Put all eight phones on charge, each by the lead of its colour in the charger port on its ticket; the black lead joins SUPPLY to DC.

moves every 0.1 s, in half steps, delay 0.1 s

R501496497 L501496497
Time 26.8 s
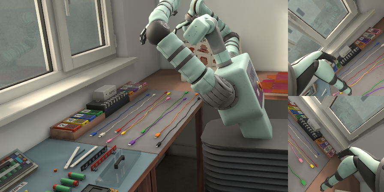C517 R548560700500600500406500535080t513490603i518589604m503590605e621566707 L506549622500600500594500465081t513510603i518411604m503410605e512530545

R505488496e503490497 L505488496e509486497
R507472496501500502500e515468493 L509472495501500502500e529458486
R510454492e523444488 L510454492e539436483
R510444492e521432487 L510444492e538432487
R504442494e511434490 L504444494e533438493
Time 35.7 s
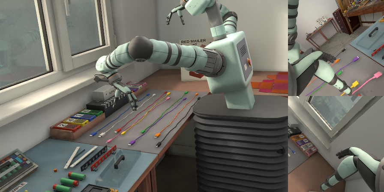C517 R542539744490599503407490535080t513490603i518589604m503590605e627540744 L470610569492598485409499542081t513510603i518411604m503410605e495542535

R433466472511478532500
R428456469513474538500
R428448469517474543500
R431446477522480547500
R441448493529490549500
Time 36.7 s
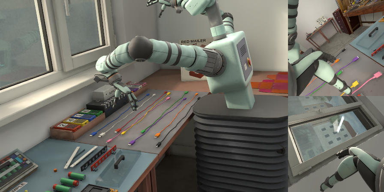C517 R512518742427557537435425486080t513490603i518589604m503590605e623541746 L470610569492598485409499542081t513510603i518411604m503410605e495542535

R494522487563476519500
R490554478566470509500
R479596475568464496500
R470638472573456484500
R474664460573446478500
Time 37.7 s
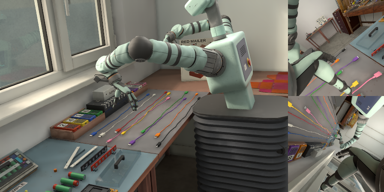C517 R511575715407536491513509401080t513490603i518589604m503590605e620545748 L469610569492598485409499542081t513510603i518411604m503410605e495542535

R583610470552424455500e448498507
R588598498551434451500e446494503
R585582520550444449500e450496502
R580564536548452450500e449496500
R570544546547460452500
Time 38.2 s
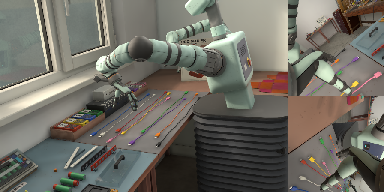C517 R535605712448580469576527442080t513490603i518589604m503590605e609545749 L470610569492598485409499542081t513510603i518411604m503410605e495542535

R560528552546470455500 L502496499
R551516552543478458500
R541504547540482463500
R531496542536488469500
R524490534532492475500e473496496
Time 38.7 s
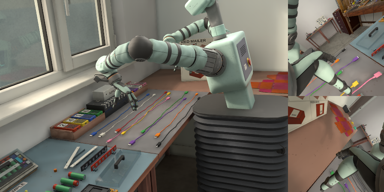C517 R551612727489599497595510471080t513490603i518589604m503590605e600543749 L469610569492598485409499542081t513510603i518411604m503410605e495542535

R517488526525496481500e478498497
R513490521521498487500e480498496
R509490514516498490500e485502499
R506492506508498493500e487500498
R503496503
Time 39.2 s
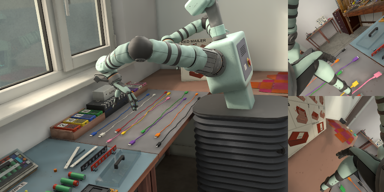C517 R555610734504599516597500475080t513490603i518589604m503590605e596543748 L469610569492598485409499542081t513510603i518411604m503410605e495542535

R502498499502500499500
R502498499
R502496499
hold
Lm500503500
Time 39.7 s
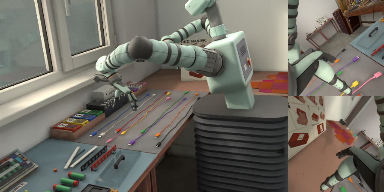C517 R556610734505598517597500475080t513490603i518589604m503590605e595542748 L469610569492598485409499542081t513510603i518411604m503410605e495542535

Li498500500m500520498
Li496500500m500543484
Li496500500m501547463
Li497500500m502531462
Lm502512475
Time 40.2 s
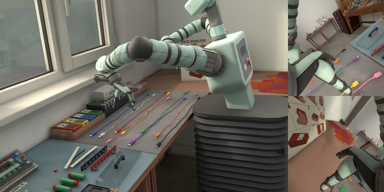C517 R556610734505598517597500475080t513490603i518589604m503590605e595542748 L469610569492598485409499542064t513510603i514411604m504458581e495542535

hold
Lm500501495
hold
Rm500497500
Ri498500500m500480498
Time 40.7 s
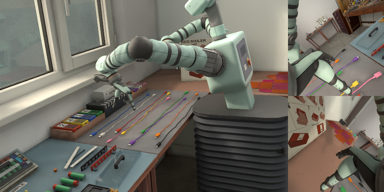C517 R556610734505598517597500475080t513490603i518589604m503590605e595542748 L469610569492598485409499542061t513511603i513411604m505463563e495542535

Ri496500500m500457483
Ri496500500m501452463
Ri497500500m502469463
Rm502488476
hold
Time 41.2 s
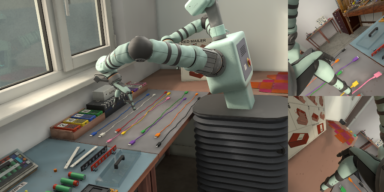C517 R556610734505598517597500475061t513490603i514589604m505538570e595542748 L469610569492598485409499542061t513511603i513411604m505463562e495542535

Rm500499495
R502498499t500501500i500499500 Lt500499500i500501500
R502500499t500507501i500493501 L492504501t500493501i500507501
R502502499t500510499i499489496 L479512505t500490499i499511496
R502502499t500513494i500485489 L471516508500502500500t500487494i500515489
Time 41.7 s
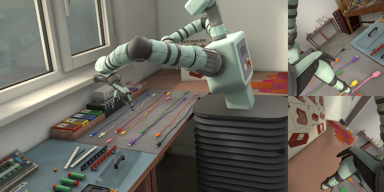C517 R556610734505598517597500475054t513493604i513584605m505537563e595542748 L468611569492598485409499542055t513507604i513416605m505463562e494542535

R502502499t500513488i500487487 L470516506t500487488i500513487
R502504499t500510488i501490491 L472514505t500490488i501510491
Rt500510491i500490496 L472514505t500490491i500510496
R502502499t501510496i501490499 L470516506501502502500t501490496i501510499
R502504499t501510499i501489500 L470516506t501490499i501511500
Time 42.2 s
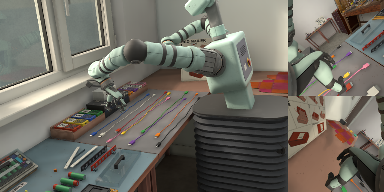C517 R556612734505598517597500475026t513512591i513564592m505537563e595543748 L459616571492599485410499543026t513488591i513436592m505463562e490545542

R502504499t501511500i501495500 L471516508t501489500i501505500
R502502499t500507500i500497500 L473516507t500493500i500503500
R502502499t500501498i501494497m500500499 L472514505501502502500t500499498i501506497m500500499
R504502499t499494500i500498500 L472514505t499506500i500502500m500501500
R504502499t500499500 L472516505t500501500
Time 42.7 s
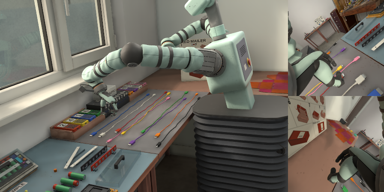C517 R556613734505598517597500475011t514522590i515554591m505537562e594544748 L450621574491599485410499544011t514478590i515446591m505463562e486549549

R502502499t501502500 L470516506500502500500t501498500m500500501
R501504497t501504500m500500501 L470516506t501496500
R501504497t501504499i501495498 L469518508501502502500t501496499i501505498
R502504499501500502500t501514494i503486492m500500498 L461528511501508502500t501486494i503514492m500500498
R502504499t500501500i500501500m501500500 L455540511501514502500t500499500i500501500m500499500
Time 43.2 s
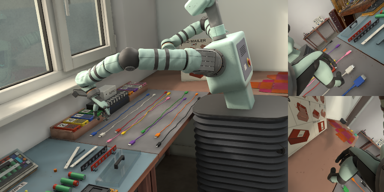C517 R556615734505598517597500475008t515523590i515553591m505537562e594544749 L441627576491599486411499545009t515477590i515447591m505464562e483555559

R502502499i499505502m500500501 L463544510501518504500i499495502m500500501
Rm500500501 L479540507501522504500m500500501
L492526503501518504500
L498512501501510504500
L502504499501504502500
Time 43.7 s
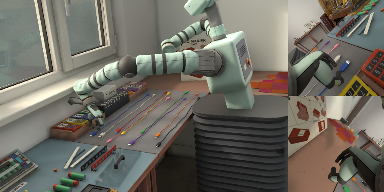C517 R556616734504598517597500475009t515524590i515555591m505537562e594545749 L433637578488599488419497559009t515476590i515445591m505463562e481564569

hold
L502496499
hold
hold
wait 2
R504494499 L505496496
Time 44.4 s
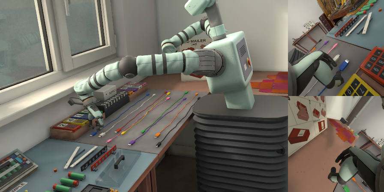C517 R556616734504598517597500475009t514524590i515555592m505537562e594545749 L433638578487598488420497560009t515476590i515445591m505463562e481565569

hold
R503496497
hold
hold
R502498499
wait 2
L507506502
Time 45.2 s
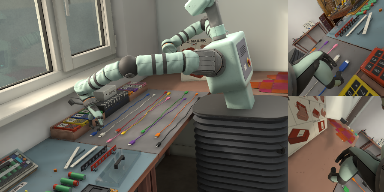C517 R556616734504598517597500475009t514524590i515555592m505537562e595545749 L433638578487598488420497560009t515476590i515445591m505463562e481565568

L509514503
L507514502500498500500
L504512499
L504506499
hold
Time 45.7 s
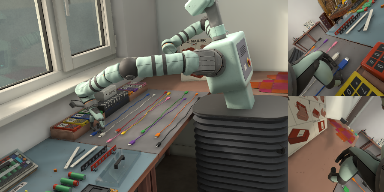C517 R556616734504598517597500475009t514524590i515555592m505537562e595545749 L434641578487598488419497559009t515476590i515445591m505463562e481567569

hold
hold
hold
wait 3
L503500497
L503504497
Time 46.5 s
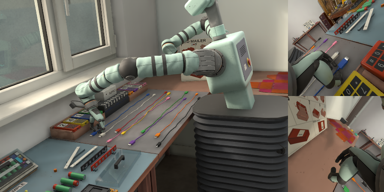C517 R556616734504598517597500475009t514524590i515555592m505537562e595545749 L434642579487598488419497559009t515476590i515445591m505463562e481567569

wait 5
Li500499502
Lt500499501i499499502
hold
hold
Lt500497500i500502501
L502502499500502500500t500495500i500505501
L501502497
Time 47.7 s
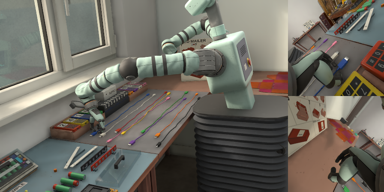C517 R556616734504598517597500475009t514524590i515555592m505537562e595545749 L434642578487598488419497559008t515476591i515446591m505464562e481568569

L501502497501502502500i501505500
L499502498501502502500i501505500
Li501505500
Lt500504500i500505500
L501502497i500505500
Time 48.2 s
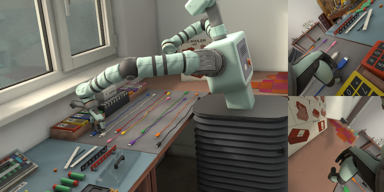C517 R556616734504598517597500475009t514524590i515555592m505537562e594545749 L434642578487598488420496560001t514471591i516451592m505464562e481567569

Li500505500
Lt501495498i501504498
Lt502482491i503514490m500500498
Lt504473482i505520481m500500497
Lt505473480i506522479
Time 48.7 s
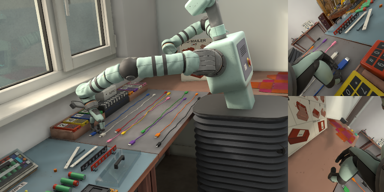C517 R556616734504598517597500475009t514524590i515555592m505537562e595545749 L434642578486598488420496560000t515470589i516457590m505464562e481567569

Lm500500497
hold
Lt504476482i505521481m500500497
Lt504478484i505520483
Lt503480486i504519485m500500497
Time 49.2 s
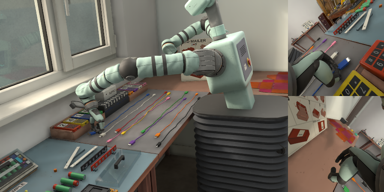C517 R556615734504598517597500475009t514524590i515555592m505537562e595545749 L434642578486598488420496560000t515468589i516457590m505463558e481567569

Lt503482488i504517487
Lt502484491i503515490m500499499
Lt502487493i503513492
Lt501490495i502510494m500500501
Lt501492496i501508496m500500502
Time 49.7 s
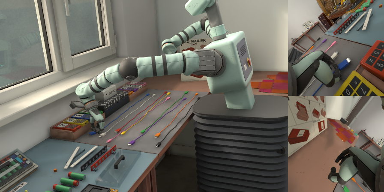C517 R556615734504598517597500475009t514524590i515555592m505537562e595545749 L434642578486598488420496560000t515468590i516457591m505463555e481567569

hold
Lm500500502
Lt501491496i500509495
Lt501490495
L504498499500502500500i500510494
